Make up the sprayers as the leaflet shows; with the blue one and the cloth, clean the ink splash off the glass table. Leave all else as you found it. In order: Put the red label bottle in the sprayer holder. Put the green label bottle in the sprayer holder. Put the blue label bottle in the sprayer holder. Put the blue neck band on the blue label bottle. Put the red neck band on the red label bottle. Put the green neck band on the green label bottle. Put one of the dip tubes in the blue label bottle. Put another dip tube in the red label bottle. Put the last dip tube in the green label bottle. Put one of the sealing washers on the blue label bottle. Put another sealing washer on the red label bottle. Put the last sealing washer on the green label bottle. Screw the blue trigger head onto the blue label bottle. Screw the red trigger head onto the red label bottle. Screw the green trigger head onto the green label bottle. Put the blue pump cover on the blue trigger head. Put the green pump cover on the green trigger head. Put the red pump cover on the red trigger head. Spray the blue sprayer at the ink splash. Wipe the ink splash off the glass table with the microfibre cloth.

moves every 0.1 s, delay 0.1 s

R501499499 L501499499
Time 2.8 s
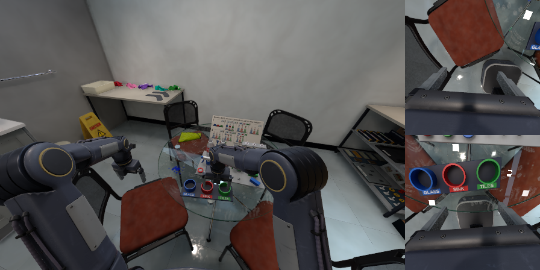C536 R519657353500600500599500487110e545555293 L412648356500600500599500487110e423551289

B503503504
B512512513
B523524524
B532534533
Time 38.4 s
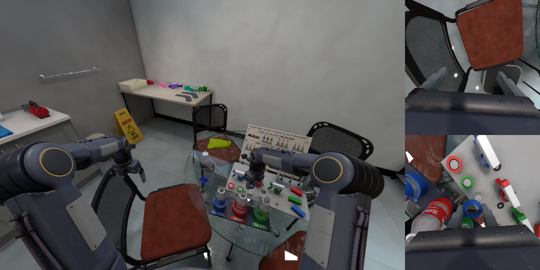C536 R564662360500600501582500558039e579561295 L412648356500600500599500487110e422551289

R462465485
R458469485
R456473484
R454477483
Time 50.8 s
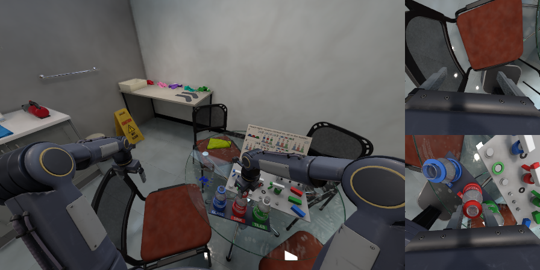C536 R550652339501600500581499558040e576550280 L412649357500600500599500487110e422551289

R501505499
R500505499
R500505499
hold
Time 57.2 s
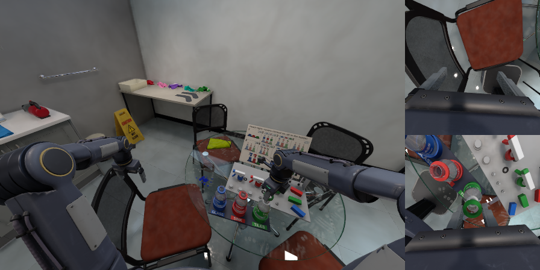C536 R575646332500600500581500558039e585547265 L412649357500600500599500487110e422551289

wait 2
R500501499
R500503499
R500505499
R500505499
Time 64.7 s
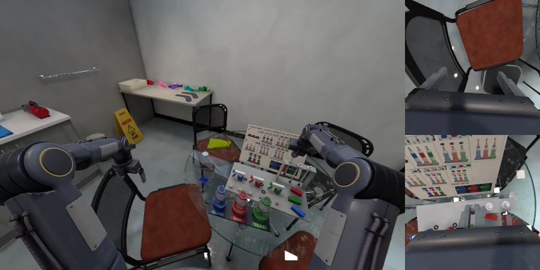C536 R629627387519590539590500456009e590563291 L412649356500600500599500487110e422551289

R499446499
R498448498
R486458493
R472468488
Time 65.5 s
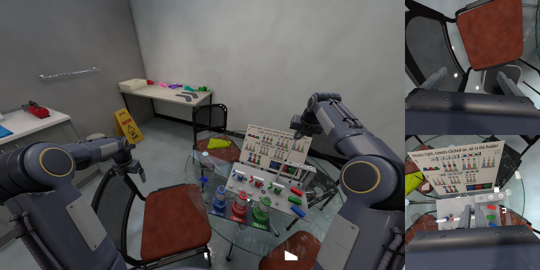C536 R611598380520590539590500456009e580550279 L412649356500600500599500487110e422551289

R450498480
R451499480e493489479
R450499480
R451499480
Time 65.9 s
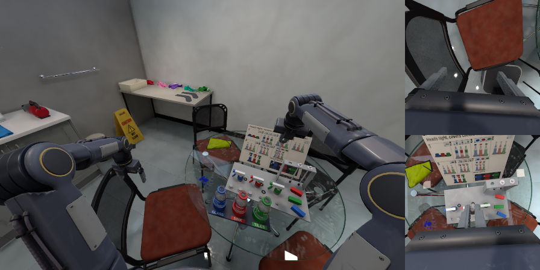C536 R589597371520590539590500456009e576545269 L412649357500600500599500487110e422551289

R449500480
R450500480
R450500480
R451501480
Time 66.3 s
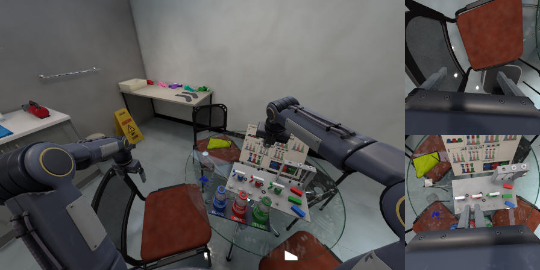C536 R568597363520590539590500456009e573542263 L412648357500600500599500487110e422551289

R450502479
R450502479
R450502479
R450504480
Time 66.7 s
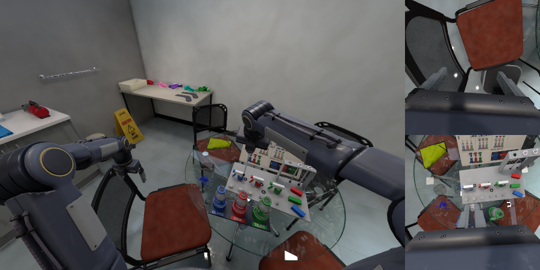C536 R546598355520590539590500456009e568541261 L412648357500600500599500487110e422551289

R454506481
R457508483
R471512488
R486512493
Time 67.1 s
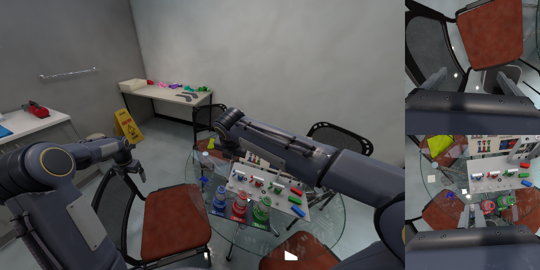C536 R527601348520590539590500456009e563540263 L413649357500600500599500487110e423551289

R496508496
hold
R501500499
hold
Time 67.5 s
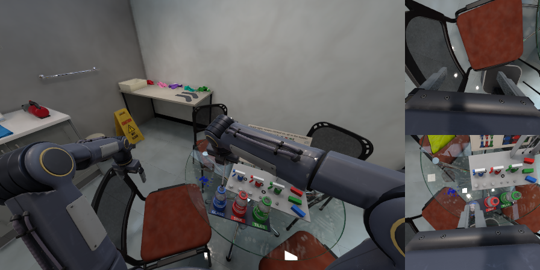C536 R525604347520590539590500456009e562540263 L412649357500600500599500487110e423551289

hold
R501499499
R501504500
R501513501
R502525501
R501537499
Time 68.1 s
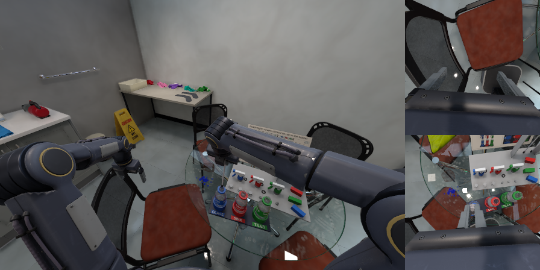C536 R525608347519590539590500456009e562541265 L412649357500600500599500487110e423551289

R501545498
R501550498
R501549498
R500547498
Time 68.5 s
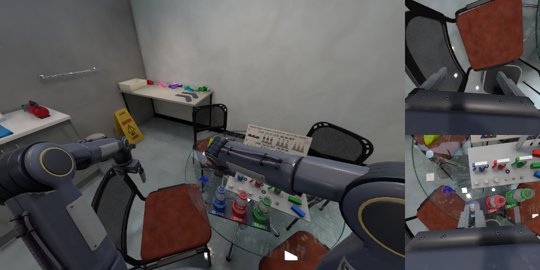C536 R525628347520590539590500456009e558542270 L412649357500600500599500487110e423551289

R501540498
R501527498
R501516498
R500511498
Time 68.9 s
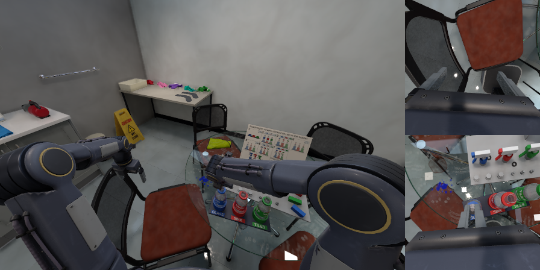C536 R525643347520590539590500456009e553544275 L413649357500600500599500487110e423551289

R500507499
R501503499
hold
hold
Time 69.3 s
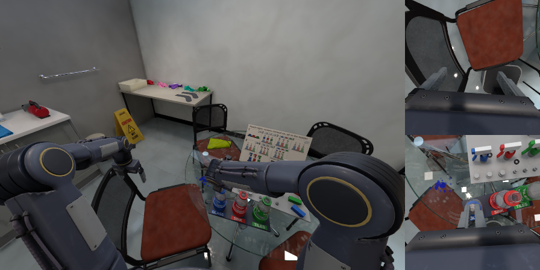C536 R525646347520590539590500456009e552544276 L413649357500600500599500487110e423551289

hold
R500499499500500500513
hold
hold
R501499499
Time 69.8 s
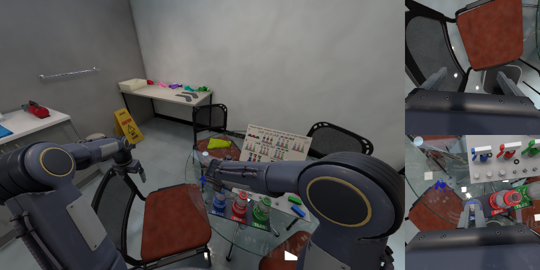C536 R525646347520590539590500456022e552544276 L413649357500600500599500487110e423551289

hold
hold
hold
hold
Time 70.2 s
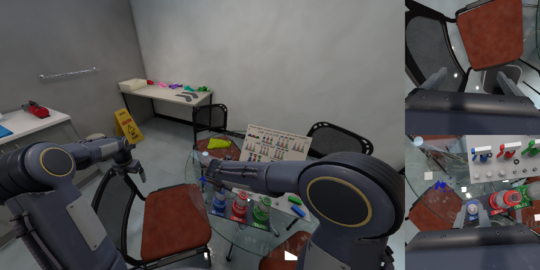C536 R525646347520590539590500456022e552544276 L413649357500600500599500487110e423551289

hold
hold
hold
R506489501
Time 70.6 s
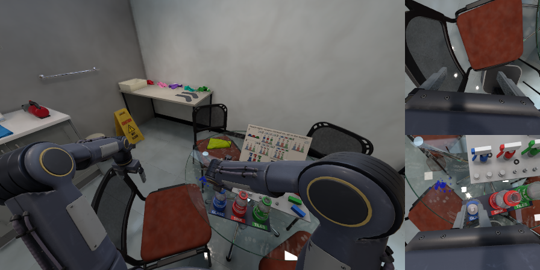C536 R525646347520590539590500456022e552544276 L413649357500600500599500487110e423551289

R514479503
R529478507501499500500
R541483511502498500500
R548488513502498500500
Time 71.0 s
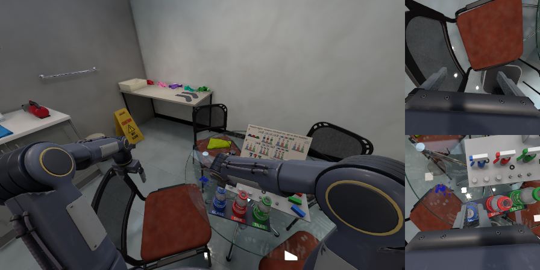C536 R534638350519590540590500457022e561543271 L413649357500600500599500487110e423551289

R550491513502497500500
R552493514502497499500
R552495514502497499500
R551496515502497499500
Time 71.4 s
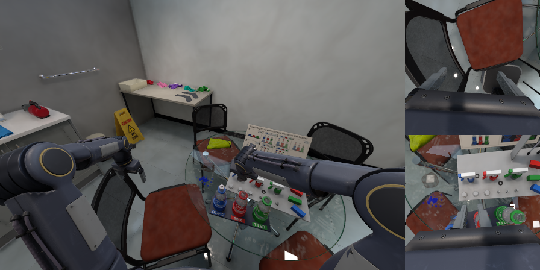C536 R555635356518588543592501461022e571543268 L412649357500600500599500487110e422551289

R551497515502497499500
R552497515502497499500
R551498514502497500500
R551498514503497500500
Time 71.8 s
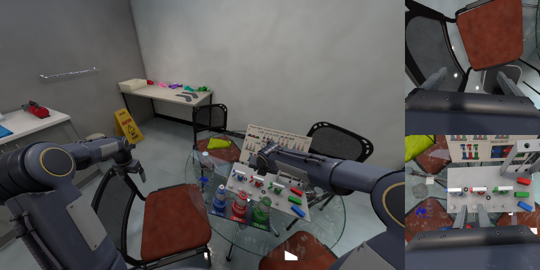C536 R576634363517587546594501465022e578545268 L412649357500600500599500487110e422551289

R550499514503497499500
R551499514502497498500
R550500514502497499500
R550501514502498499500
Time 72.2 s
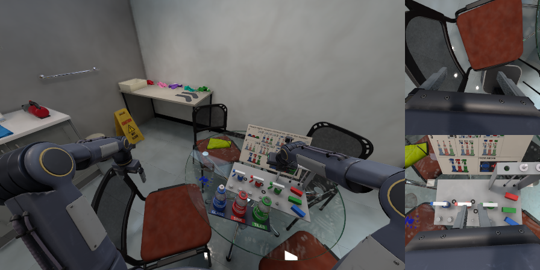C536 R598634369515586549595501469022e586549271 L412648357500600500599500487110e422551289

R550501514502498499500
R550502514503497499500
R551503514503497499500
R550505514502497499500
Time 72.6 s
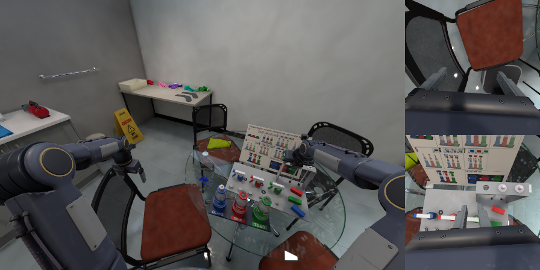C536 R620635376514584553596501473022e595556275 L412648357500600500599500487110e422551289

R546507513
R537510510
R525511507
R513507503501500499500
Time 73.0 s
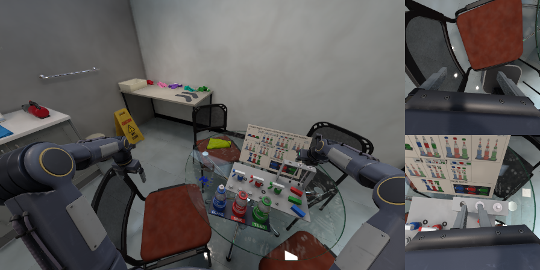C536 R637639381513583554597501475022e603565281 L412648356500600500599500487110e422551289

hold
hold
hold
R500499499
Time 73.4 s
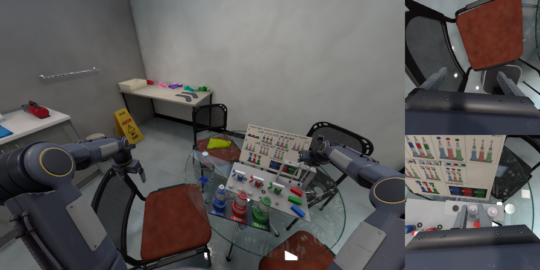C536 R639640382514583554597500475022e603566281 L412648356500600500599500487110e422551289

hold
R500503499
R500509500
R501513500
R501511499
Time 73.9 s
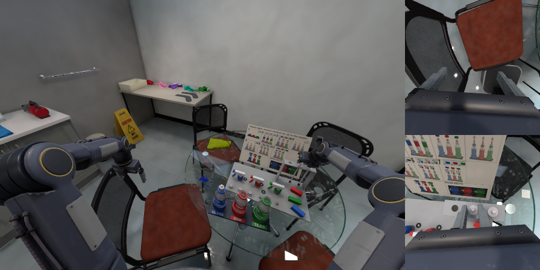C536 R640643382514583554597500475022e604566281 L412648356500600500599500487110e422551289

R500507499
hold
hold
R500499499500500500485
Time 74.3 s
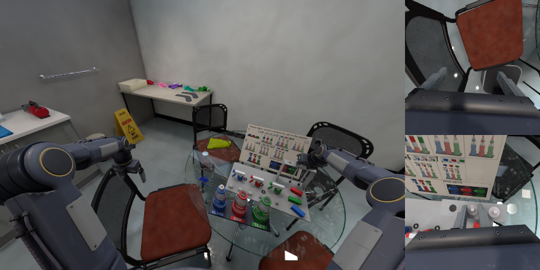C536 R640645382514583554597500475022e604568282 L412648356500600500599500487110e422551289

hold
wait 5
R499499499500500500497
hold
hold
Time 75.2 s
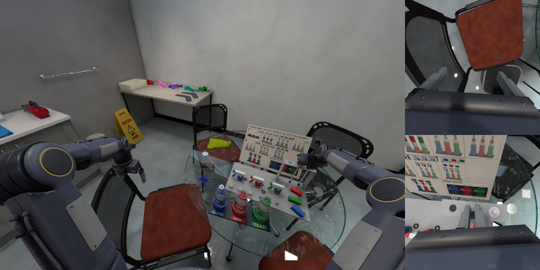C536 R640645382514583554597500475009e604568282 L412648356500600500599500487110e422551289

hold
R500486499
R500472499
R500457499
R500450499
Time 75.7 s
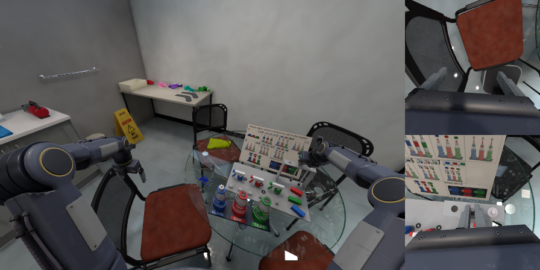C536 R640638382514583554597500475009e603565280 L412648356500600500599500487110e422551289

R500445499
R500447499
R500447499
R498448498
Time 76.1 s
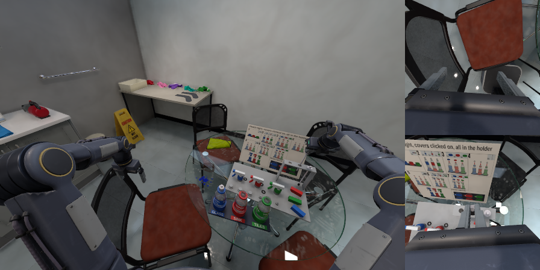C536 R640615382514583554597500475009e599561279 L412648356500600500599500487110e422551289

R486456493
R474468487
R462480481
R455490478
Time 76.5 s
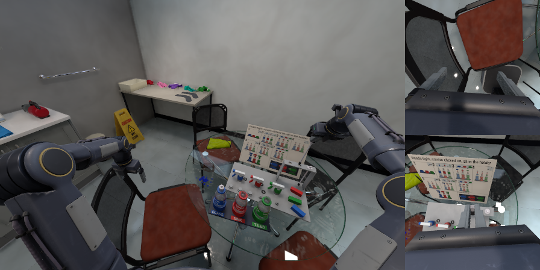C536 R632599378514583554597500475009e594554272 L412648356500600500599500487110e422551289

R452496476
R451497476
R452498477
R452499477
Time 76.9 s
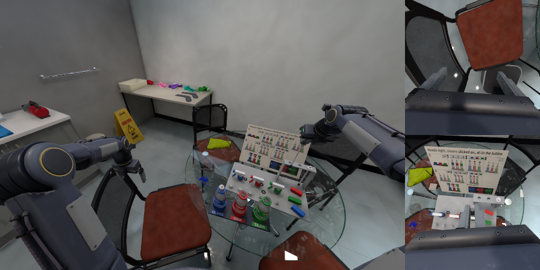C536 R612597369514583554597500475009e587546258 L412648357500600500599500487110e422551289

R452499476
R452499476
R451500476
R451501477
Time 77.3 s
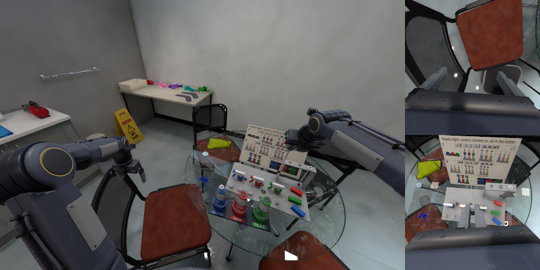C536 R591597359514583554597500475009e584542248 L412648357500600500599500487110e422551289

R453501477
R452501476
R451502476
R452504476
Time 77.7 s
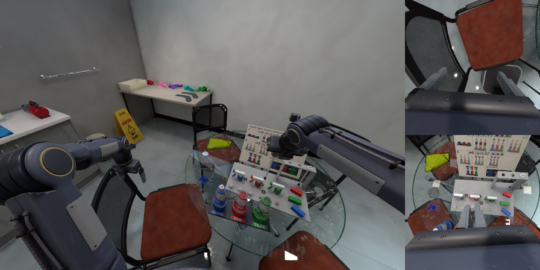C536 R571598349514583554597500475009e583542241 L412648357500600500599500487110e422551289

R455506478
R458509480
R471512486
R487513492
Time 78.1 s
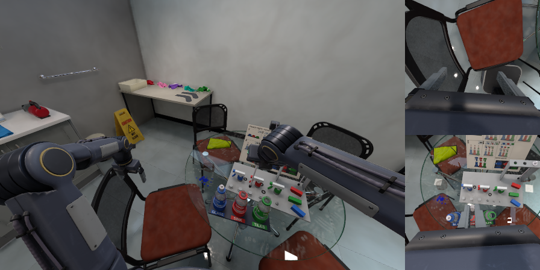C536 R552601341514583554597500475009e582542242 L412649357500600500599500487110e423551289

R495508496
R499502498500499501500
hold
hold
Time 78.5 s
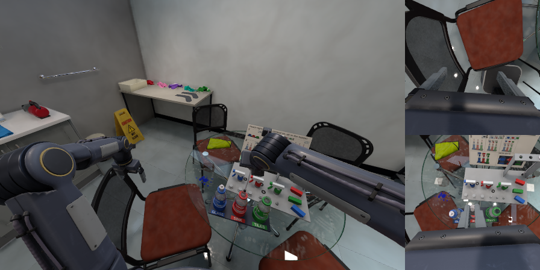C536 R550604340513583554597501475009e582542242 L412649357500600500599500487110e422552289

R501509501
R502520502
R501532501
R500541499
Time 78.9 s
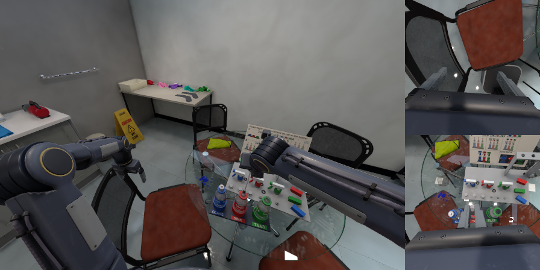C536 R551610341513583554597501475009e582542244 L412649357500600500599500487110e422551289

R500548498
R501550498e499502526
R500550498e499504530
R500544498
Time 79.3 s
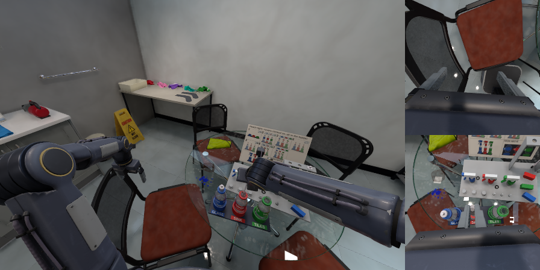C536 R550631340513583554597501475009e581542255 L412649357500600500599500487110e422552289

R499532498500500500500
R500521498
R500514499
R501510499
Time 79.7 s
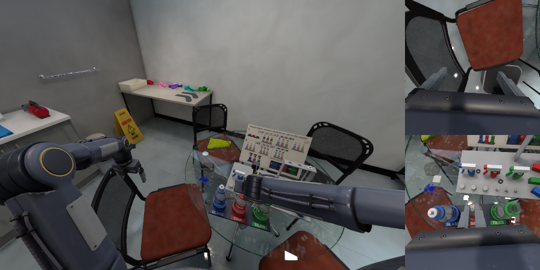C536 R550643340513583554597501475009e580544262 L412648357500600500599500487110e423551289

hold
R500501499
hold
hold
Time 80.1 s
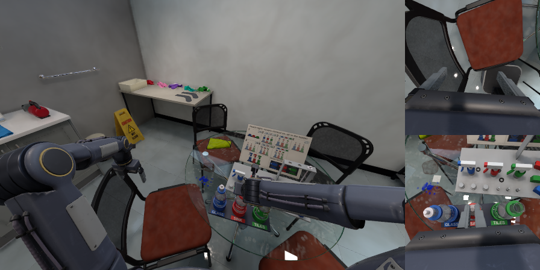C536 R550646340513583554597501475009e579544264 L412648357500600500599500487110e422551289

R501499499500500500513
hold
hold
hold
hold
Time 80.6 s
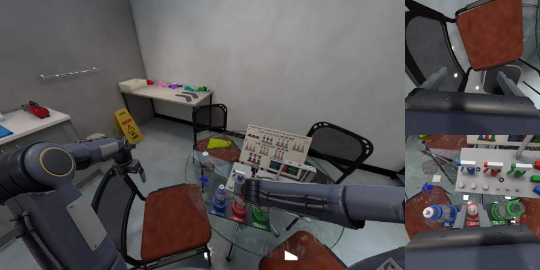C536 R550645340513583554597500475022e579544264 L412648357500600500599500487110e422551289

hold
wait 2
R505489501
R512479504
R525477508
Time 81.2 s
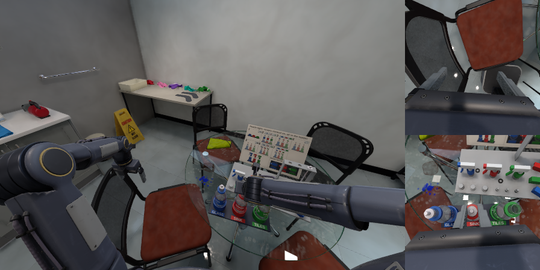C536 R552641341513583554597500475022e581543260 L412648357500600500599500487110e423551289

R537482512
R545487515
R549491517
R549494517
